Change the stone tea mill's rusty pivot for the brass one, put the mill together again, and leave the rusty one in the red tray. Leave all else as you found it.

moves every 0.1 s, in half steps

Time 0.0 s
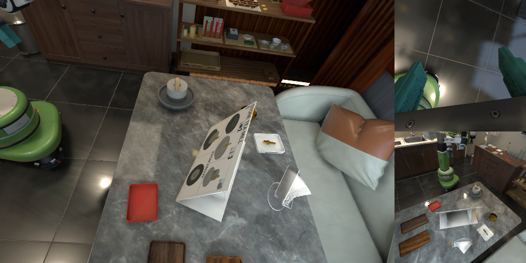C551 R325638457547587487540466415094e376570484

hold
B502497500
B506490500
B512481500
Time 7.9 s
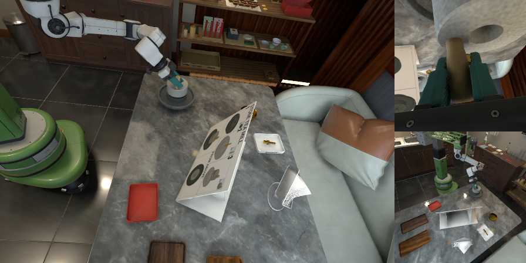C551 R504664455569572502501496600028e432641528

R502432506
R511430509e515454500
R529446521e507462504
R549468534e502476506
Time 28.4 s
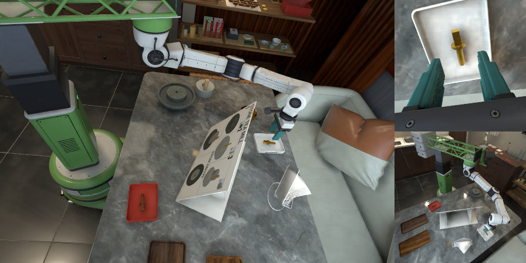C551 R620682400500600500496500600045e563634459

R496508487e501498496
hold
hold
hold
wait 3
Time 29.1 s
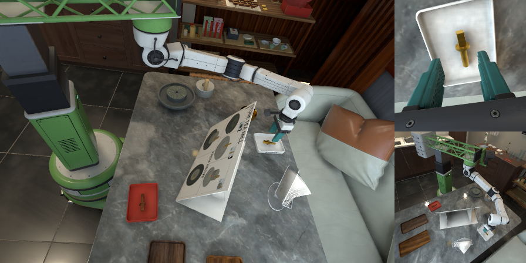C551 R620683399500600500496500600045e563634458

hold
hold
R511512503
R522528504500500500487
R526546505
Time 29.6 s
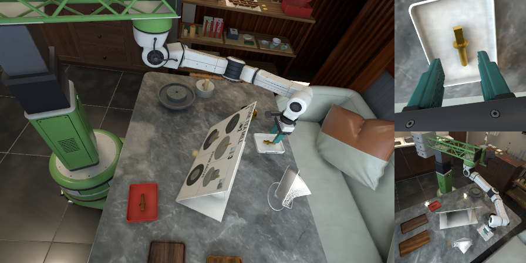C551 R623687400500600500496500600045e563635457

R524556504
R515554502
R504542501500500500468
R500528500
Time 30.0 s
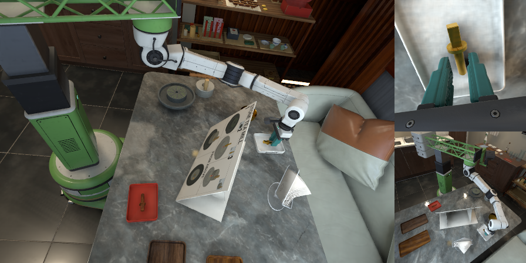C551 R626698400499600500496500600018e563639453

R500516500
hold
hold
R498500501500498500500
R498496501500492500500
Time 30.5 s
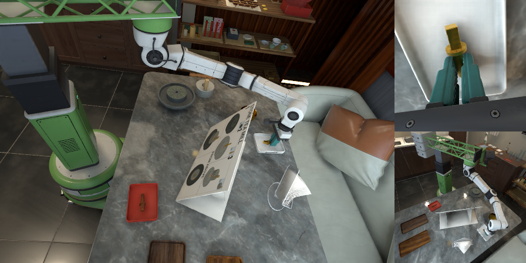C551 R626699400499600500495500600011e562640453

R499492502500478500500
R499486504500460500500
R498488507500442500500e499496511
R496494509500430500500
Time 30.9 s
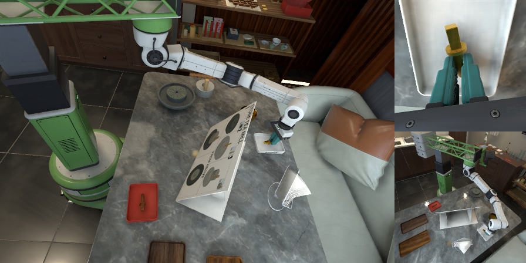C551 R625697401500600500467500595011e562640454

R494496510500424500500
R494498508500424500500
R493500506500426500500
R493502504500428500500e496508507
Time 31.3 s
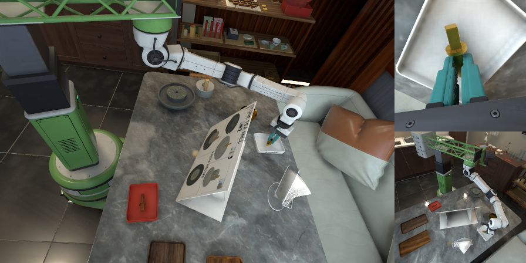C551 R624697403500600499422500563011e561642456

R493508504501442502500
R495510504500460500500
R496510501500478500500
R498506501500492500515
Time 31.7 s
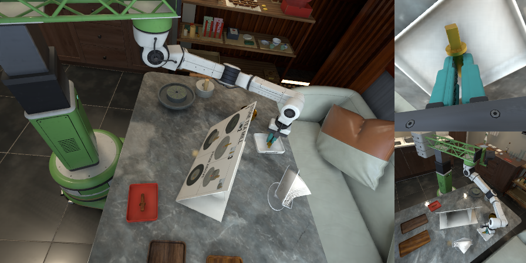C551 R623699404500600500406500535011e560644457

R500504500
hold
hold
R500502500
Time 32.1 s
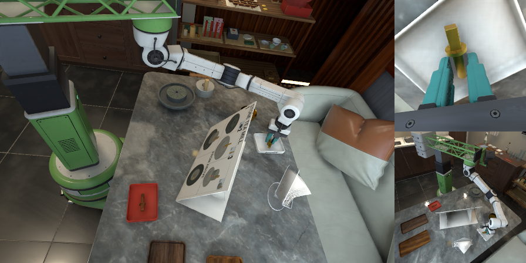C551 R623699404500600500406500534026e560644457

hold
hold
hold
R500496500492500502500
R499492498483498505500
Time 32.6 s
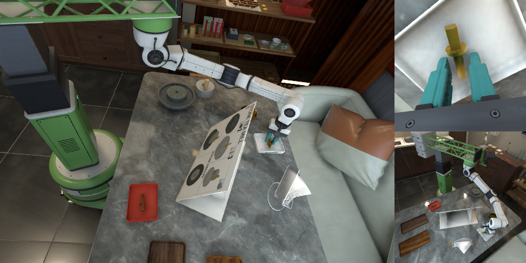C551 R623699404499600496406500534026e560645458

R499490498470496511500
R498490494459498516500
R498490494450498516500
R496492493449500517500
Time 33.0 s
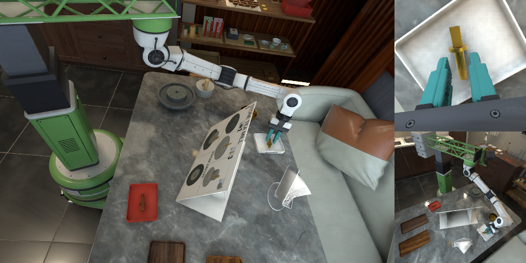C551 R623697402488593465405500532026e558649461

R496494495447500517500
R498496494449500517500
R499500496458500514500
R499502496472500510500
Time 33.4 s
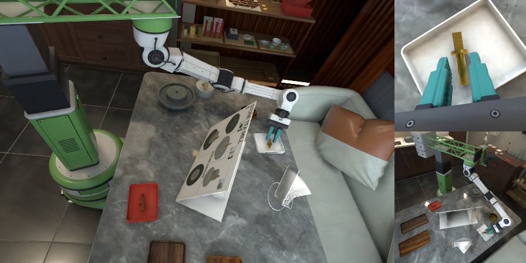C551 R623696401478574437405500532026e556654460

R499504498485500506500
R499502498494500502474
R499500498498500501500
hold
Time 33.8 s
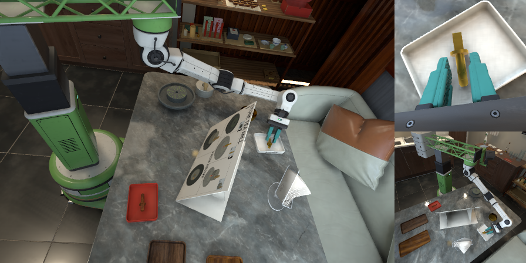C551 R623697401477570433405500532026e556655459

hold
hold
hold
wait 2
R500498500
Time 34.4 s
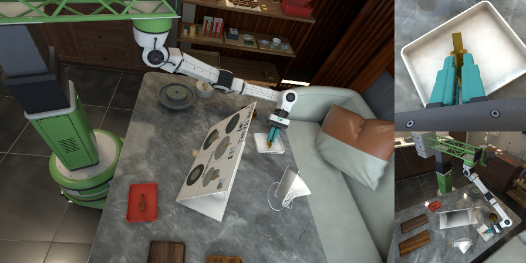C551 R623697401477571433405500532011e556655459

R498488501
R499472502
R502450506
R505432511500498500500
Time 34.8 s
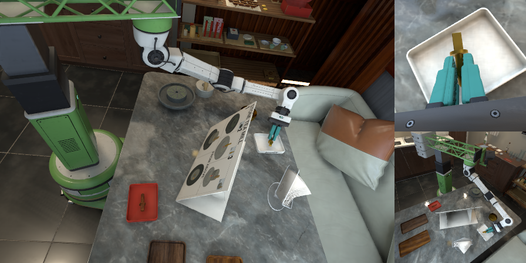C551 R623691402477571433405500532011e556654460

R510420528500494500500e506470529
R514418544498492501500e506464536
R517416551498492501500
R517416551500490500500
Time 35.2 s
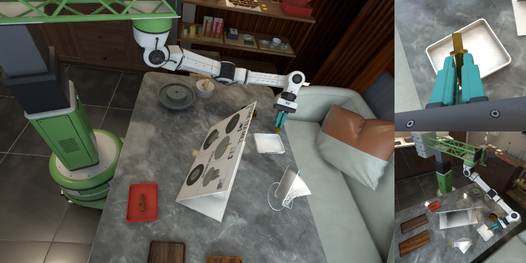C551 R626674410481570432404500527011e557646467

R517416553500490500500
R517420553500490500500
R514434544500492500500
R511452530500494500500
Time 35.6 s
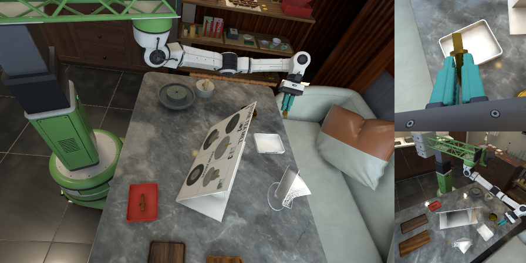C551 R629657421486571431402500520011e559638472

R504476515
hold
hold
hold
B499501500
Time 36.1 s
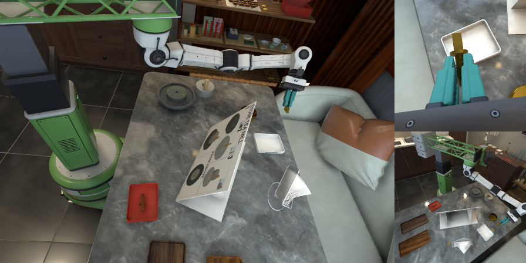C551 R630654423486570430402500519011e559636472

B494504500
B488508500
B482513500
R500498500 B476517499
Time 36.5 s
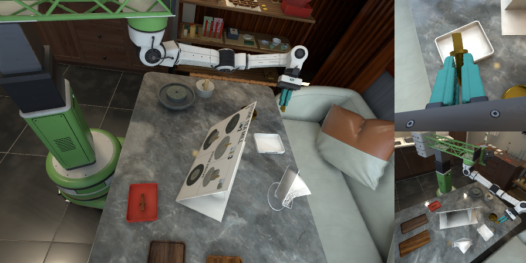C551 R624655424486571430402500519011e553636474

B471521499
B466524500
B461527500
B457530499
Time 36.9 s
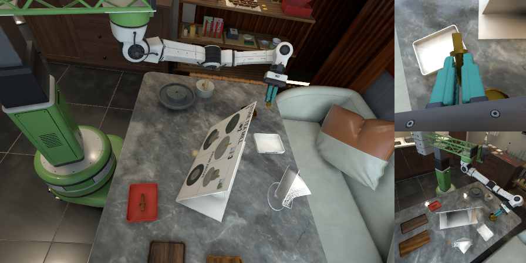C551 R606655428486570430402500519011e535636477

B454533499
B451534500
B449535500
B449536499
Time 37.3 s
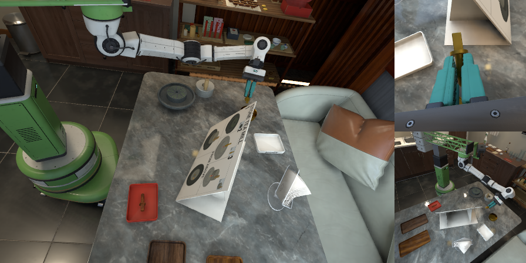C551 R580654433486570430402500519011e509636483

B450536499
B451535499
B452534499
B454532500
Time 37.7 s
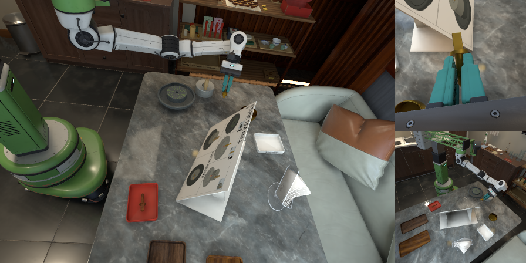C551 R554654438486570430402500520011e483636488

B458530500
B462527499
B466523499
B471520500
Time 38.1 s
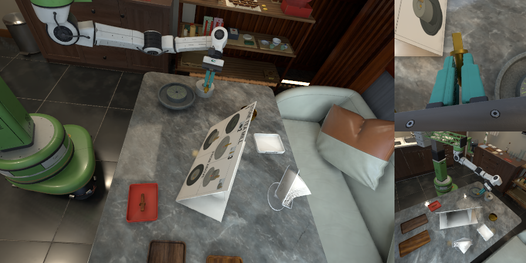C551 R533654442486570430402500520011e463636492

B477516500
B484512500
B490507500
hold
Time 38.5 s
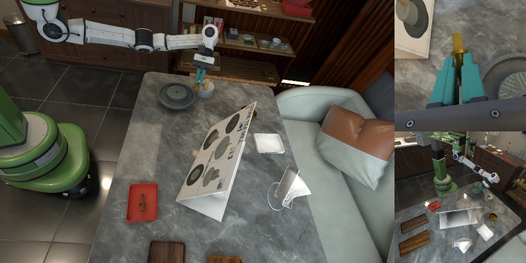C551 R524654444486570430402500520011e453636494

hold
hold
hold
hold
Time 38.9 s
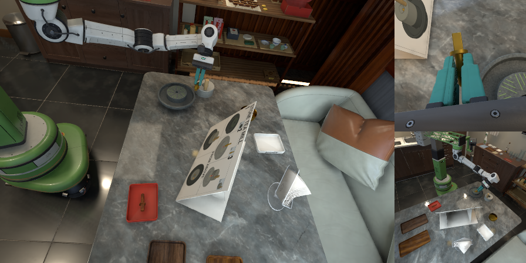C551 R524654444486570430402500520011e453636494

hold
R497502503505504495500
R491504507509508489500
R484508511517514481500
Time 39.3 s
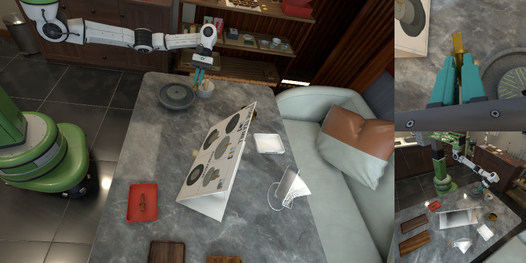C551 R523655445487575435403504524011e453636495

R478512517525518472500
R474514520531524464500
R471514523537528461500
R472514525541530459500
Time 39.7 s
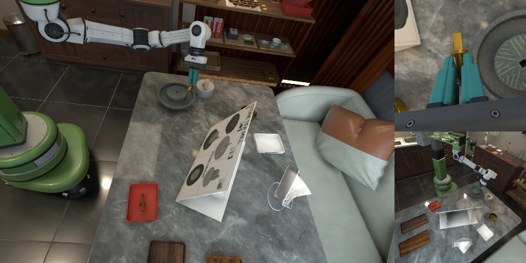C551 R517659449501590457413522544011e448640503

R472514525540530458500e472508547
R472514525538528458500e470504550
R471512523538528458500
R473510522538530458500
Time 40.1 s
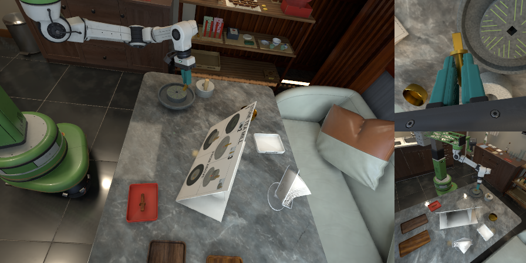C551 R511662455525595482434530569011e442641514

R475508522538530458500
R475508522541528459500
R474506520540528458500e463496546
R472504520538530458500e459494547
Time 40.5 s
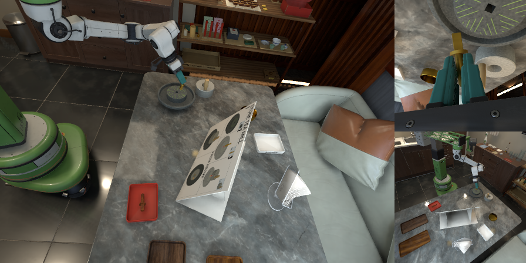C551 R506664459552585501461523589011e434642523

R472504520538530458500e457496545
R476506517537526461500e458500541
R479510514532524466500e458502537
R482518509526518474500e464508529
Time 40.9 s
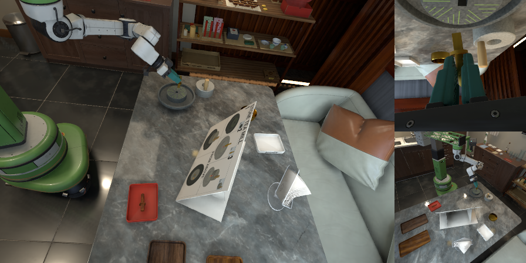C551 R501666463575566508484507598011e425642532

R487524506517512481500e472510518
R493528504509506489500
R497530503
R498524501502502499500
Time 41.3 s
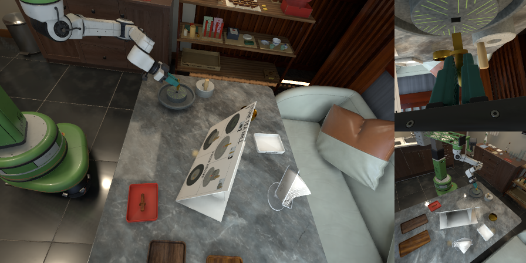C551 R499672464579560509488502599011e420645535

R499514498
R499506498500500500500
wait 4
R498498501
hold
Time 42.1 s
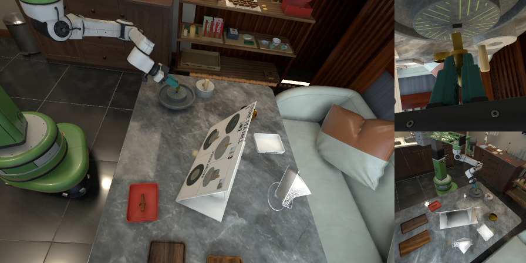C551 R499673463579560509488501599011e420646535

hold
R498500501
hold
hold
R498500501499500498500
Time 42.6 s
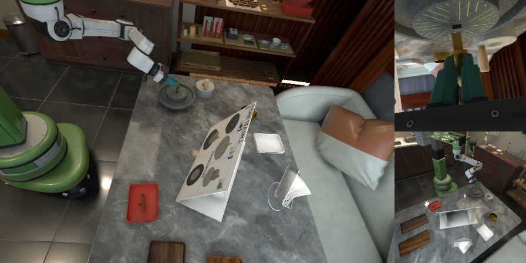C551 R499673463579560509488501599011e420646535

R496502501501498496500
R494504502503496495500
R494504502502496493500
R494506502501496496500
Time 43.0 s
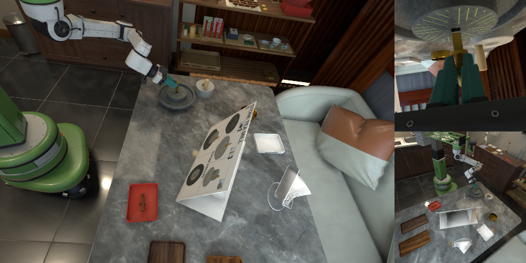C551 R498674464582557511486501599011e419648535

R496510501
R498512501
R500510500
R500512500
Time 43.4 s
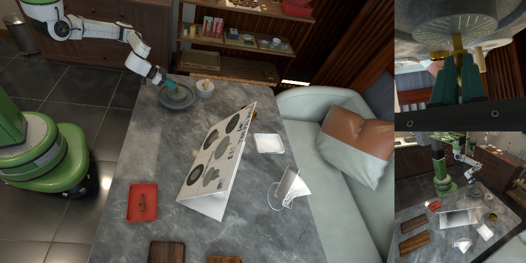C551 R498676464582556512485501599011e418649534

R500518500e500502500
R500522500
R500500500501500502500
hold
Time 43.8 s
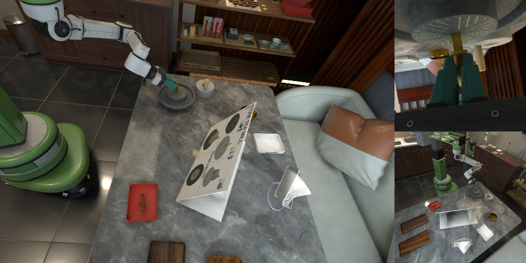C551 R498676464583555512485501599011e418649535

R500500500499500504500
hold
hold
hold
R498498499501500502500
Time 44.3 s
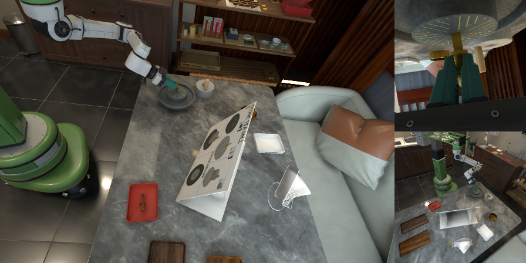C551 R498676464582556512485501599011e418649534

R498494499
R500492500
R500494500
R500496500
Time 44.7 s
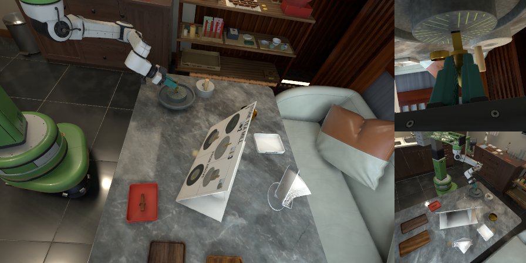C551 R497675464582557512485501599011e419649534

hold
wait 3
R500498500501500498500
R502500499
R502502499501500496500
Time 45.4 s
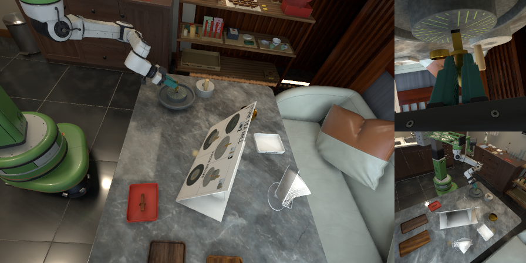C551 R498675464582556512485500599011e419649534

R502504499
R500506500
R500510500
R500510500
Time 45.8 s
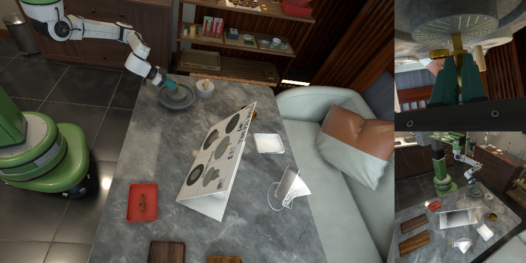C551 R498676464583554512485500599011e418650534

R498512501
R498512501
R498512499
R498510499
